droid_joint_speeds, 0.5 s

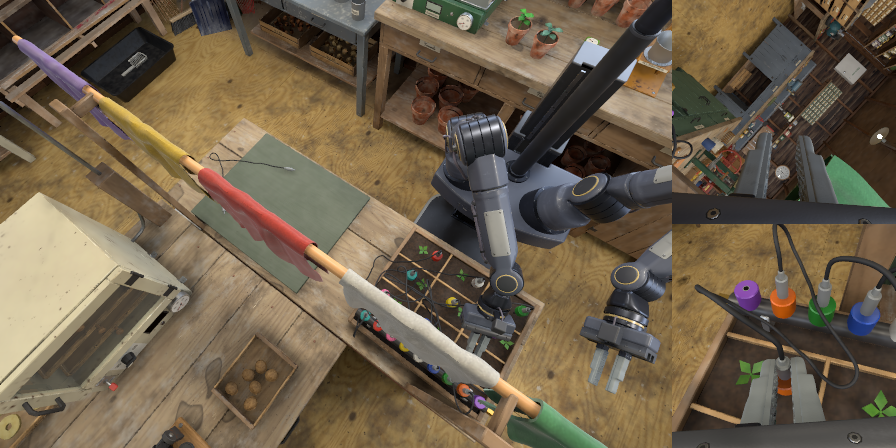R joints -31 51 6 85 97 -28 77, 610 115 136, 70 24 -67, 32 -95 0, 11. L joints 3 4 -4 125 10 -31 -82, 539 313 274, 97 15 -20, 7 60 79, 20. Torso joints 507. Base. Camera 787 -133 1018, -28 -26 -92, -58 81 -5

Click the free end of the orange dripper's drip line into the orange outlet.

[0.00, 0.00, 0.01, 0.00, 0.01, -0.01, -0.01, 0.80, 0.00, 0.00, 0.00, 0.00, 0.00, 0.00, 0.00, 0.82, 0.001, 0.000, 0.000, 0.000]
